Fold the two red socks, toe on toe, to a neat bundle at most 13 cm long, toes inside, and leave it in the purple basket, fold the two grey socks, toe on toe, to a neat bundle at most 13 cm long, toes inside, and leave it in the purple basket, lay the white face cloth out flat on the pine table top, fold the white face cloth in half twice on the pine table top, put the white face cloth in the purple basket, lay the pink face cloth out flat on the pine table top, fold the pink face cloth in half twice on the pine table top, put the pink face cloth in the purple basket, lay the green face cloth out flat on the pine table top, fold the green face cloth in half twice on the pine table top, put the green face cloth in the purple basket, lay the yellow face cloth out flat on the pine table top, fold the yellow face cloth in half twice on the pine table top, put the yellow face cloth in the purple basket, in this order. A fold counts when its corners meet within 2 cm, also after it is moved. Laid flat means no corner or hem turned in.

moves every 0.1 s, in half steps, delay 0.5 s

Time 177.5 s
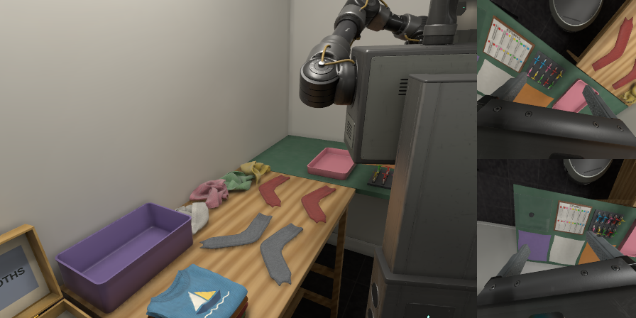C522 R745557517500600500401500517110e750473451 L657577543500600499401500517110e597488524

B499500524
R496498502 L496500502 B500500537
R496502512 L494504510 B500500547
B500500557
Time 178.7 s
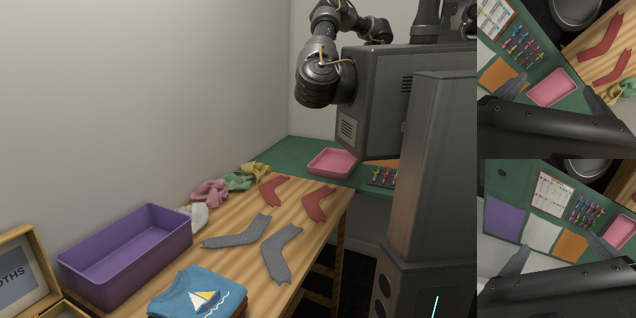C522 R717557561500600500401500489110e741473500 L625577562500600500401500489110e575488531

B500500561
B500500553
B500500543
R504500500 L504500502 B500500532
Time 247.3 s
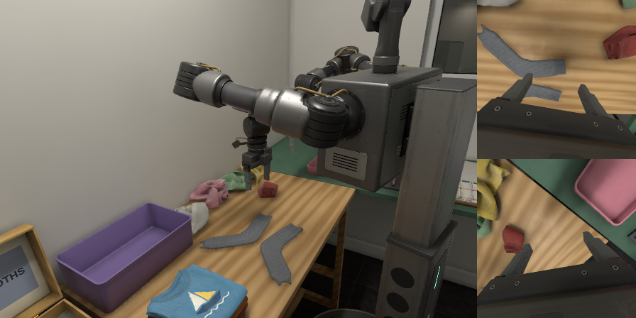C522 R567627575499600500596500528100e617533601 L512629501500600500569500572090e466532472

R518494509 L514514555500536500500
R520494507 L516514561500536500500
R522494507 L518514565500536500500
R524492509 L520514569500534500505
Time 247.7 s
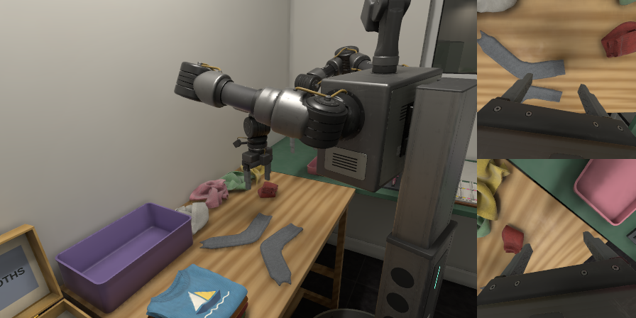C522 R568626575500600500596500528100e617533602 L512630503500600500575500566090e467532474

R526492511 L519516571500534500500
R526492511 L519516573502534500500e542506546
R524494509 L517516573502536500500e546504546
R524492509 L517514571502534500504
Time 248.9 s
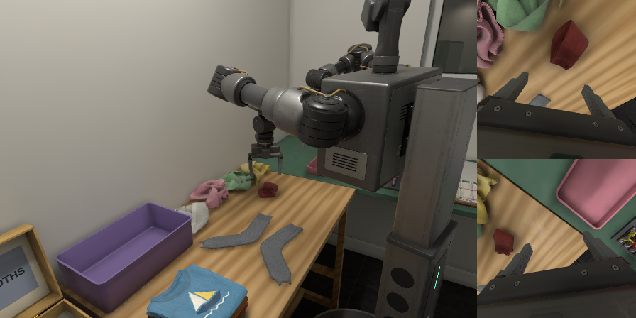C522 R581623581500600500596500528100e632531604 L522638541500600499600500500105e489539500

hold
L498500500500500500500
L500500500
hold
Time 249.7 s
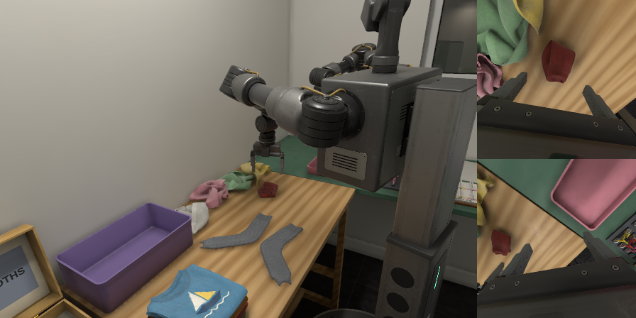C522 R584622582500600500596500528100e636531604 L525641551500600500596500473110e498540505

L501578516500502500497
L502560508502502500500e510556504
L500544502e502548502
L498536498
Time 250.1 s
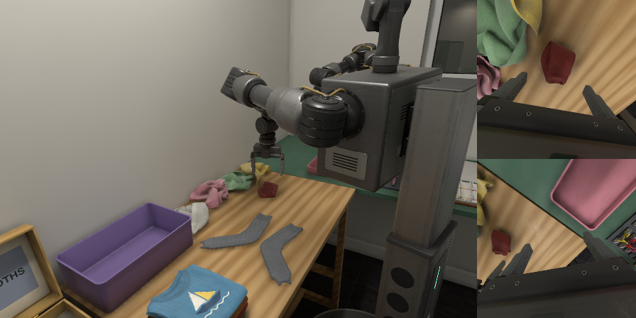C522 R584622582500600500596500528100e636531604 L525644552500600500596500472109e499542506

L498532500500500500497
L500526500
L502518500
hold
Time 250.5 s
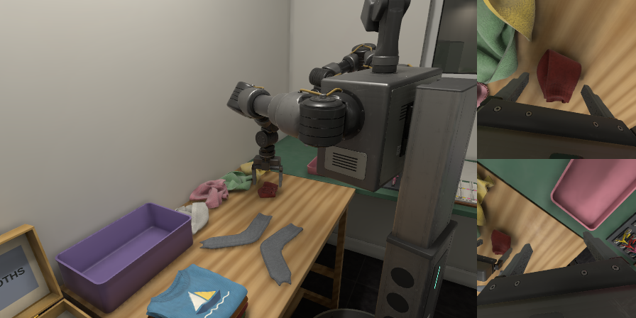C522 R584622582500600500596500528100e636531604 L525659555500600499596500471103e503555509

hold
hold
hold
L500500500500500500497
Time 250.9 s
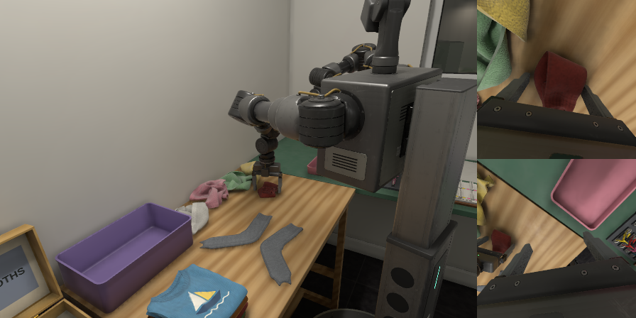C522 R584622582500600500596500528100e636531604 L525665555500600500596500471100e504561509

L500500500500500500496
hold
L500500500500500500497
hold
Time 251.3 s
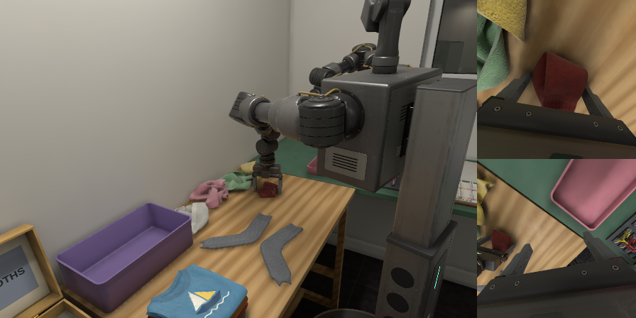C522 R584622582500600500596500528100e636531604 L525666555500600500596500471100e504562509

L500500500500500500497
hold
L500498500500500500497
hold
L500500500500500500497
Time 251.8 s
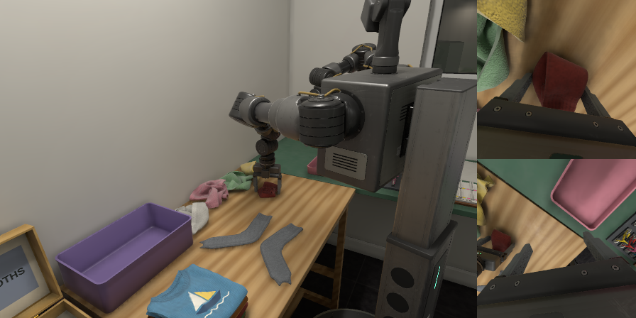C522 R584622582500600500596500528100e636531604 L525666555500600500596500471093e504562509

hold
L500500498500500500497
hold
L498498500500500500497
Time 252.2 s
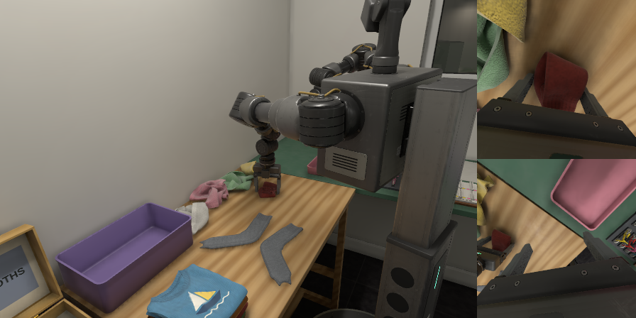C522 R584622582500600500596500528100e636531604 L525666555500600500596500471087e504562509

L500500500
L500500500500500500497
hold
L500500500500500500497
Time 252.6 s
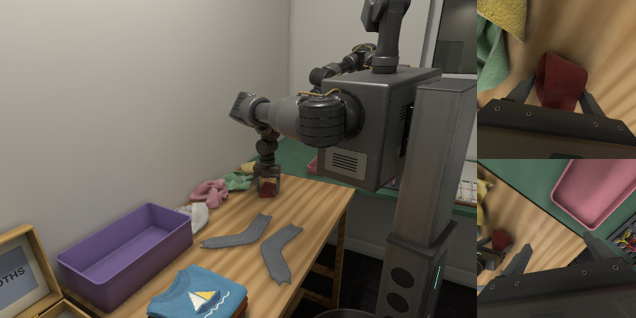C522 R584622582500600500596500528100e636531604 L525666555500600499596500471081e504562509

hold
L500500500500500500497
hold
L500500500500500500497
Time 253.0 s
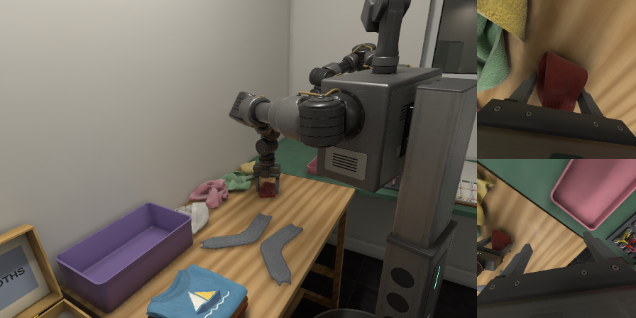C522 R584622582500600500596500528100e636531604 L525666555500600499596500471075e504562509

hold
L500500498500500500497
hold
L500500500502500500497
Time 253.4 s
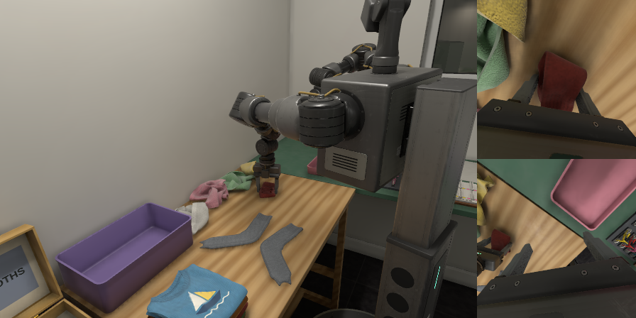C522 R584622582500600500596500528100e636531604 L525666555500600499596500471069e504562509

hold
L500498500500500500497
hold
L500500500500500500497
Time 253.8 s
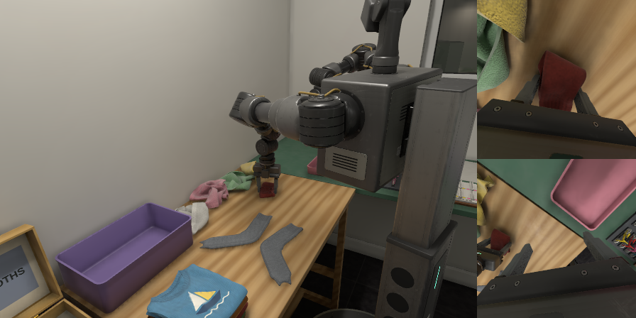C522 R584622582500600500596500528100e636531604 L525666555500600499596500471063e504562509

hold
L500500498500500500497
hold
L500500500500500500497
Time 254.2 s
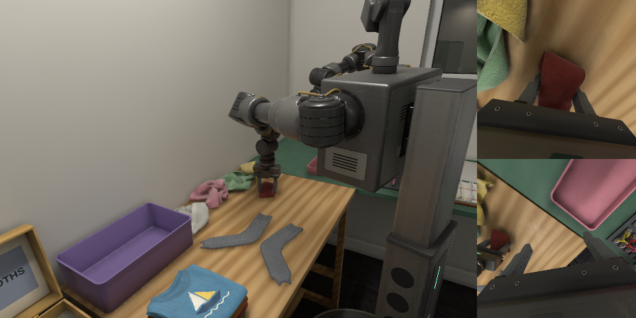C522 R584622582500600500596500528100e636531604 L525666555500600500596500471057e504562509

L500500500
L500500500500500500497
hold
hold
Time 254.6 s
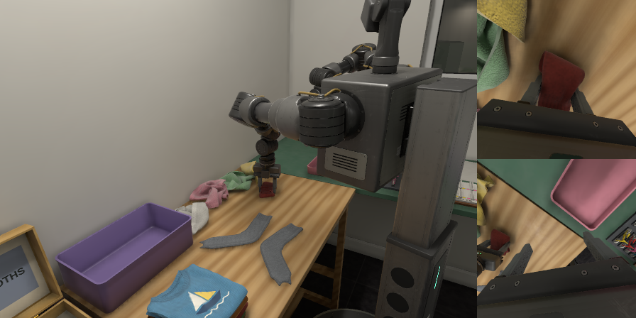C522 R584622582500600500596500528100e636531604 L525666555500600500596500471051e504562509

hold
hold
hold
hold
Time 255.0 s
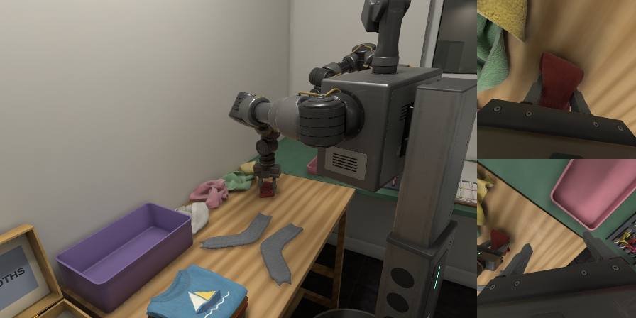C522 R584622582500600500596500528100e636531604 L525666555500600500596500471045e504562509

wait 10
L500488498
L500476498
L500464496
L502460496
L502456496
L502456496
L502460496
L502468496
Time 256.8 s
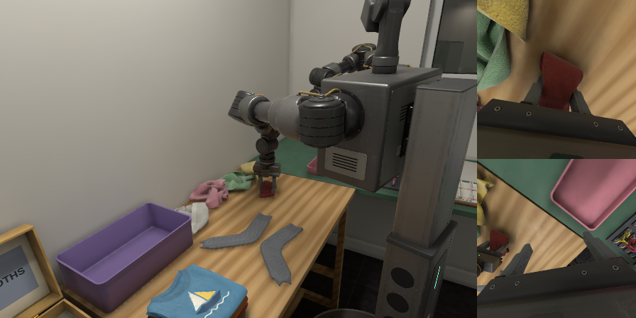C522 R584622582500600500596500528100e636531604 L525664555500600500596500471045e503560509

L500482498
hold
hold
L500500500
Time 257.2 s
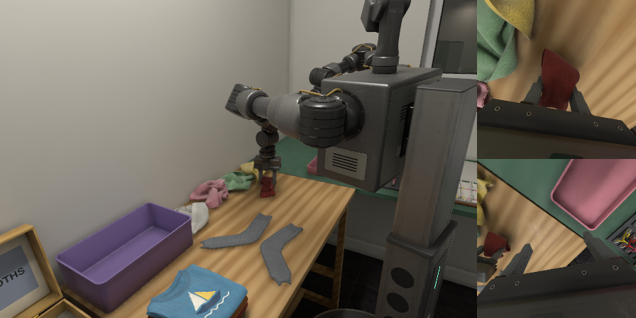C522 R584622582500600500596500528100e636531604 L525656554500600500596500471045e501554508

hold
hold
hold
hold
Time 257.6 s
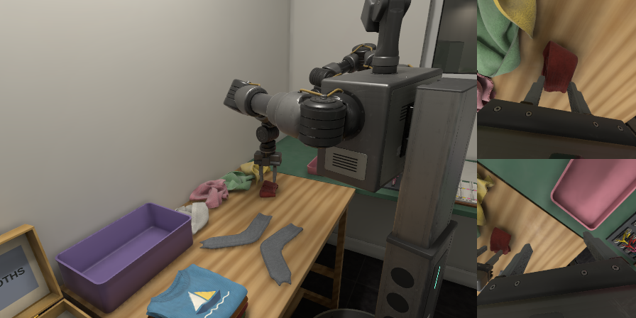C522 R584622582500600500596500528100e636531604 L526652554500600500596500471045e500551507

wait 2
L500502502500500500517
L502504506500500500533
L504508510
L504510510500500500540
L502512510500500500529
L502512508
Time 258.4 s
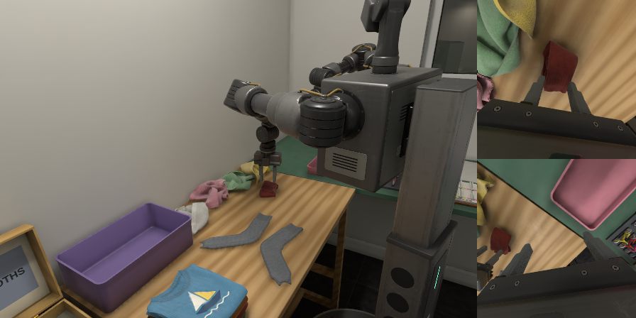C522 R584622582500600500596500528100e636531604 L526652554500600500596500471045e500551507

L502518504
L502524502
L500530500
L500534500
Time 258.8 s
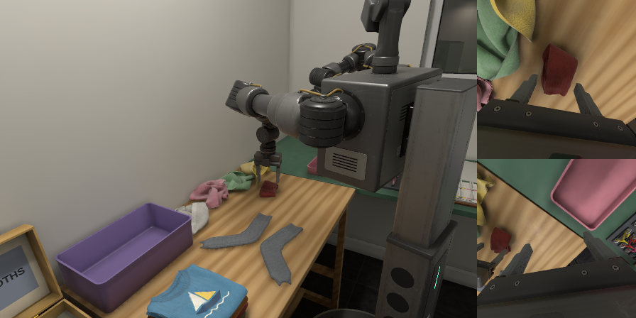C522 R584622582500600500596500528100e636531604 L526653555500600500596500471080e502552508

L500534500
L500534500
L500528500
L500522500
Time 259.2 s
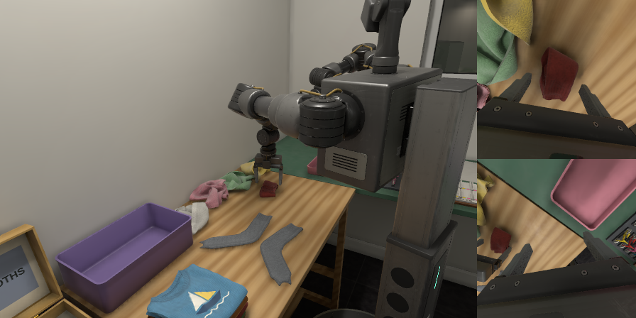C522 R584622582500600500596500528100e636531604 L526657557500600500596500471094e504555509

L500514498
hold
L498500500
hold
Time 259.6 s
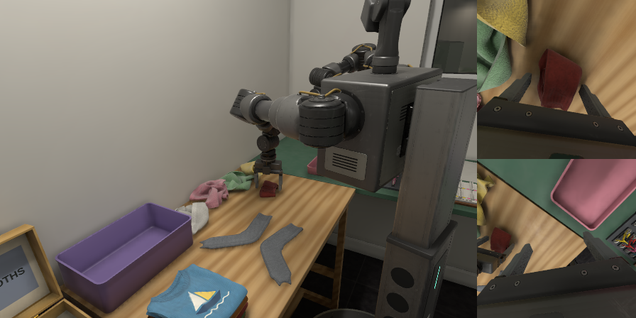C522 R584622582500600500596500528100e636531604 L526664557500600500596500471094e505560510

hold
L500500500500500500497
hold
hold
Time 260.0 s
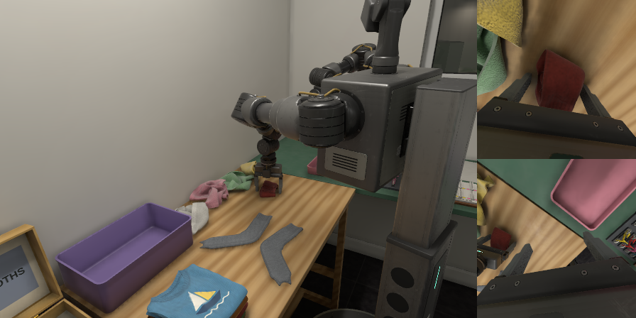C522 R584622582500600500596500528100e636531604 L526667556500600500596500471094e506563510

L500498500500500500497
hold
L500500500500500500497
hold
L500500498500500500497
hold
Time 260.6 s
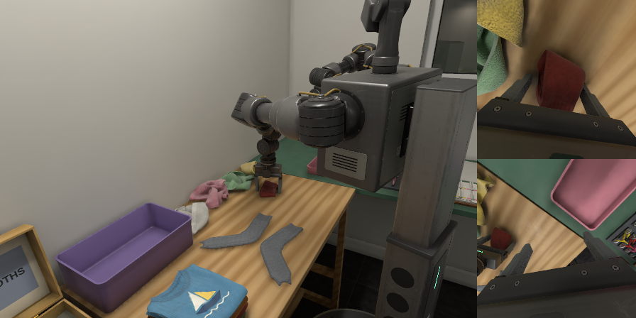C522 R584622582500600500596500528100e636531604 L526667557500600500596500471091e506563510

L500498500500500500497
hold
L500500500500500500497
hold
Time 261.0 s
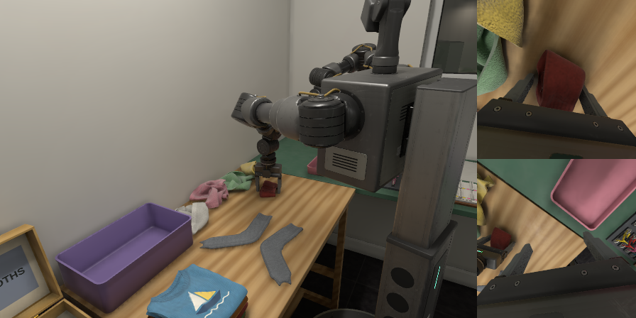C522 R584622582500600500596500528100e636531604 L526667557500600500596500471085e506563510

L500500500500500500497
hold
L500500500500500500497
hold
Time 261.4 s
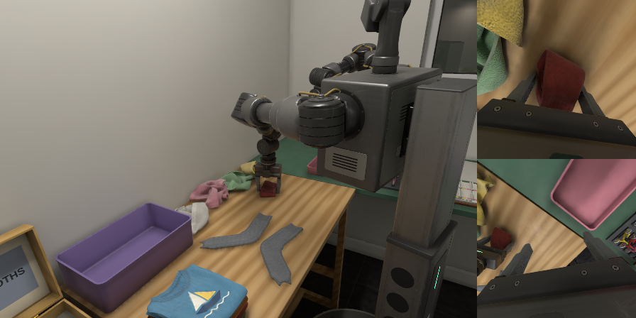C522 R584622582500600500596500528100e636531604 L526667557500600500596500471079e506563510

L500500500500500500497
hold
L500500498500500500497
hold
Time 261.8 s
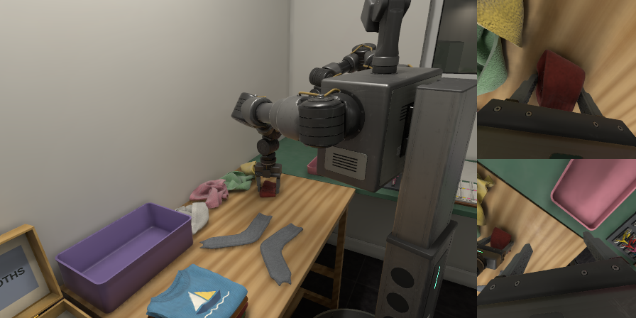C522 R584622582500600500596500528100e636531604 L526667557500600500596500471073e506563510

L500500500500500500497
hold
L500500500500500500497
hold
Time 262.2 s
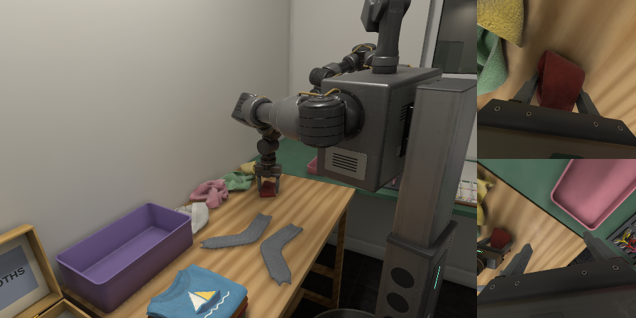C522 R584622582500600500596500528100e636531604 L526667557500600500596500471067e506563510

L500498500500500500497
hold
L500500500500500500497
hold
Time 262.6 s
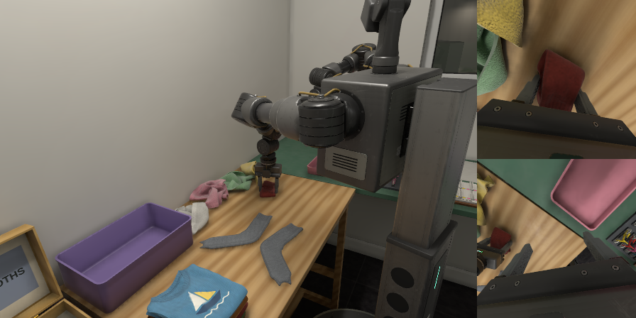C522 R584622582500600500596500528100e636531604 L526667557500600500596500471061e506563510

L500500498500500500497
hold
L500498500500500500497
L500500500
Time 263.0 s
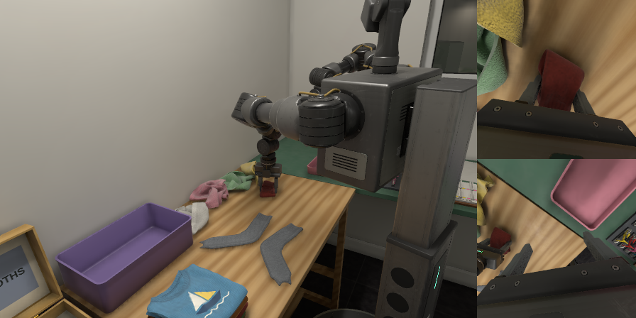C522 R584622582500600500596500528100e636531604 L526667557500600500596500471055e506563510

L500500500500500500497
hold
L500500500500500500497
hold
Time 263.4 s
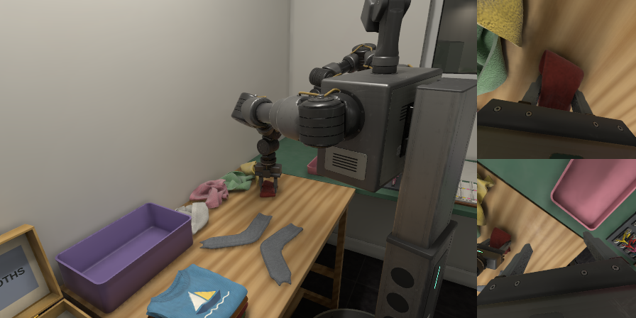C522 R584622582500600500596500528100e636531604 L526667556500600500596500471049e506563510

L500500500500500500497
hold
L500500500500500500497
hold
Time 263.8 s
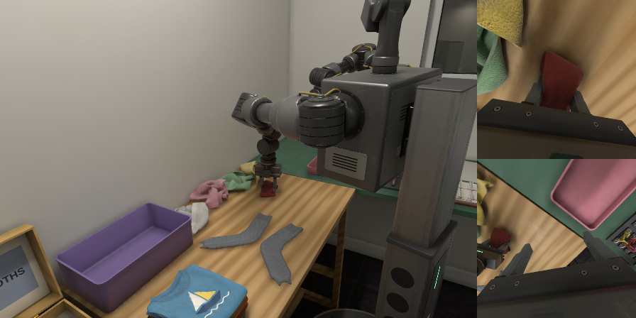C522 R584622582500600500596500528100e636531604 L526667557500600499596500471043e506563510

L500500498500500500497
hold
L500498500502500500497
hold
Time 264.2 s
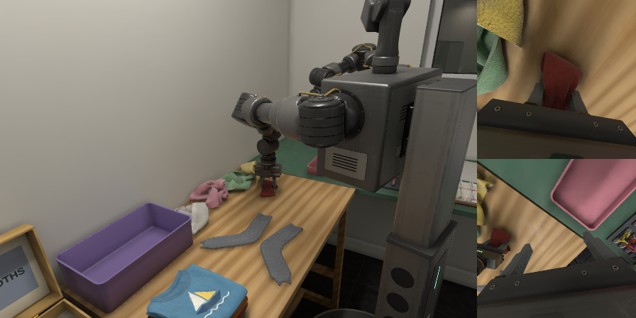C522 R584622582500600500596500528100e636531604 L526667557500600499596500471038e506563510

L500500500500500500497
hold
L500500498500500500497
hold
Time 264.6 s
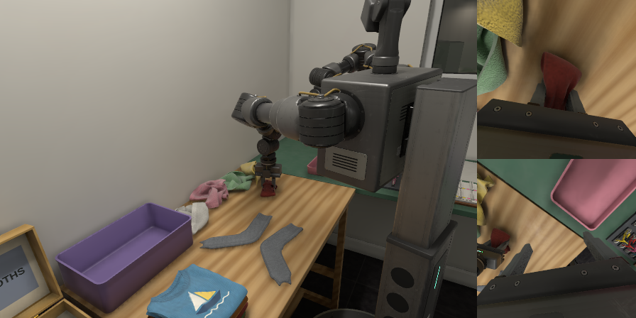C522 R584622582500600500596500528100e636531604 L526667556500600499596500471032e506563510

L500500500500500500497
L500500500
L500500500500500500497
hold
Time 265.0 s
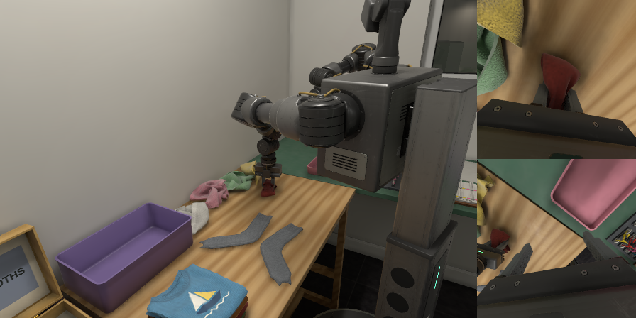C522 R584622582500600500596500528100e636531604 L526667557500600500596500471026e506563510

hold
hold
L500488498
L500476496
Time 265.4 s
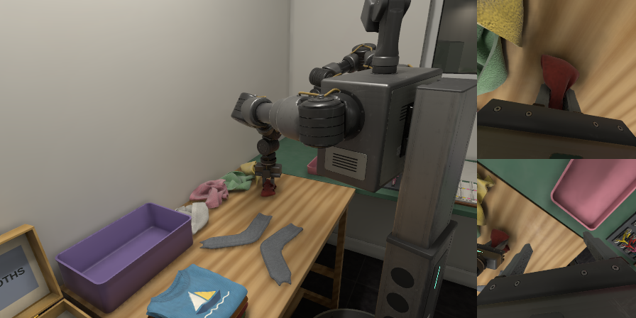C522 R584622582500600500596500528100e636531604 L526667557500600500596500471022e506563510

L500464494
L500460492
L498452492
L498450490
L498448490
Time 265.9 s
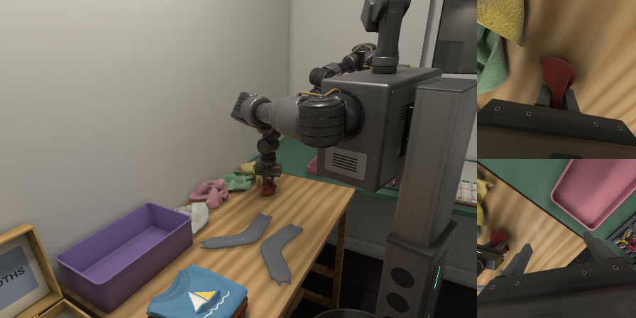C522 R584622582500600500596500528100e636531604 L526665556500600500596500471019e505562510

L496452488
L487452480498508500500
L477452469498518500500
L468450457500522500500
